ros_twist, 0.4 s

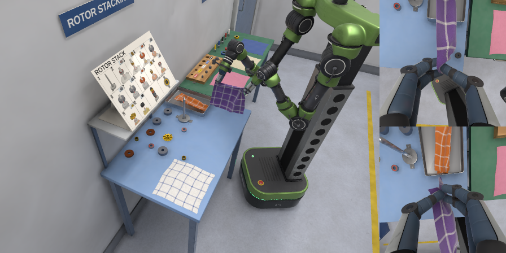R 542 -108 252, 23 -13 -96, -49 -87 0, 0, tips 0 -5 142, 12 6 144, -12 6 144. L 378 -16 252, 38 -22 -90, -49 -87 1, 0, tips 0 4 141, 12 -9 145, -12 -4 143. Base. Camera 815 1207 1153, -6 -71 -70, -100 6 2

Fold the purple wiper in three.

right_twist: {linear: {x: 0.000, y: 0.003, z: -0.043}, angular: {x: -0.02, y: 0.00, z: 0.00}}
right_gripper: {position: 0.000}
right_thumb: {thumb_x: 0.000, thumb_y: 0.000, thumb_z: 0.000}
right_index: {index_x: 0.000, index_y: 0.000, index_z: 0.000}
right_middle: {middle_x: 0.000, middle_y: 0.000, middle_z: 0.000}
left_twist: {linear: {x: 0.001, y: 0.003, z: -0.042}, angular: {x: 0.00, y: 0.02, z: 0.00}}
left_gripper: {position: 0.000}
left_thumb: {thumb_x: 0.000, thumb_y: 0.000, thumb_z: 0.000}
left_index: {index_x: 0.000, index_y: 0.000, index_z: 0.000}
left_middle: {middle_x: 0.000, middle_y: 0.000, middle_z: 0.000}
cmd_vel: {linear: {x: 0.000, y: 0.000}, angular: {z: 0.000}}
